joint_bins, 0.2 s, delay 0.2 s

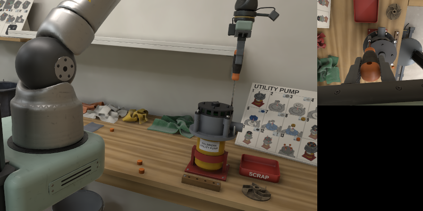R joints 0 40 -44 72 27 79 31, 581 -253 387, -1 0 -100, -96 -29 1, 31. Torso joints 582. Base. Camera -325 -480 448, 84 48 -25, 51 -86 7

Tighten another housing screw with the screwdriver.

124 130 118 130 136 129 177 50 128 128 128 128
